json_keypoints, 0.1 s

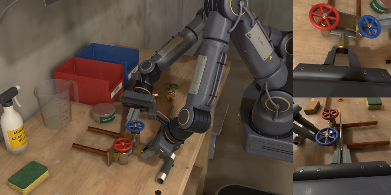R 506 351 45, 0 86 -50, 100 0 0, 4. L 413 432 30, 64 -13 -75, 0 -98 17, 31. Camera 127 1206 706, 30 -81 -51, -94 -35 0
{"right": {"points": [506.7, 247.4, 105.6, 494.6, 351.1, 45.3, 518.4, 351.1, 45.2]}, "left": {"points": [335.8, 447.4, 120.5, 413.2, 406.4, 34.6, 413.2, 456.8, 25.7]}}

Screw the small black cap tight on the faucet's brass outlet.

{"right": {"points": [505.4, 247.8, 105.6, 496.2, 351.8, 45.5, 516.2, 351.6, 45.5]}, "left": {"points": [335.6, 414.6, 120.8, 413.1, 405.8, 27.3, 413.4, 446.6, 32.9]}}
